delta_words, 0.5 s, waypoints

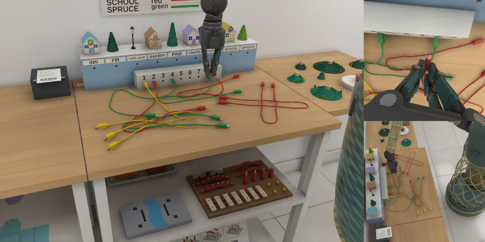R 111 414 1076, 1 100 0, 99 -1 13, 11. Camera 1299, 1 51 86, 100 -2 0

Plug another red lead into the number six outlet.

R left 44 down 42 away 5 ccw 13 close 11
